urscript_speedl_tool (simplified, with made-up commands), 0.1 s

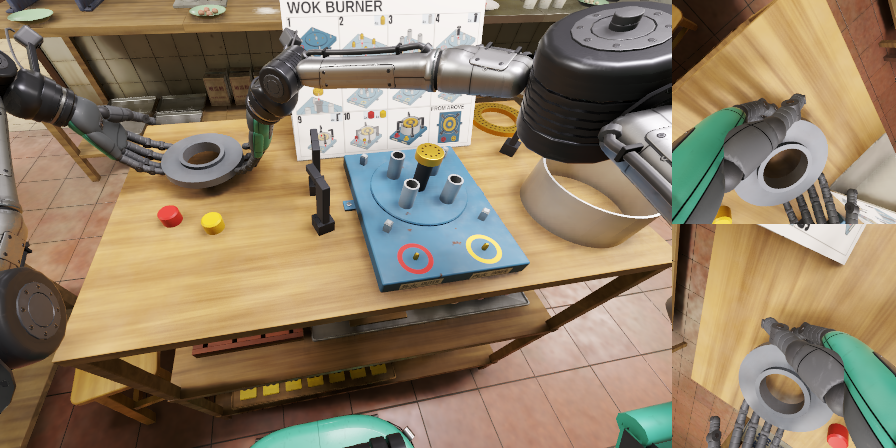R -209 324 483, -94 27 21, 32 92 24, 18, tips 69 88 87, 30 116 117, 6 126 123, -20 120 116, -43 99 102. L -309 323 477, 92 25 30, 33 -92 -22, 18, tips 69 -88 87, 30 -116 117, 5 -126 123, -21 -119 116, -42 -99 103. Base. Head -10 42. Camera 424, 2 78 63, 100 -3 0

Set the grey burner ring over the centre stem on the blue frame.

right: speedl(in_tool([0.002, -0.101, -0.197, 0.01, -0.13, 0.02]), a=5)
right: rq_move(248)
right: set_thumb([0.000, 0.000, 0.000])
right: set_index([0.000, 0.000, 0.000])
right: set_middle([-0.008, -0.017, 0.004])
right: set_ring([0.008, -0.016, 0.003])
right: set_little([0.000, 0.000, 0.000])
left: speedl(in_tool([-0.046, 0.183, 0.091, 0.06, 0.03, -0.06]), a=5)
left: rq_move(219)
left: set_thumb([0.000, 0.000, 0.000])
left: set_index([0.000, 0.000, 0.000])
left: set_middle([0.000, 0.000, 0.000])
left: set_ring([0.005, 0.009, 0.002])
left: set_little([0.000, 0.000, 0.000])
set_base([0.000, 0.000, 0.00])
set_head([0.00, 0.00])
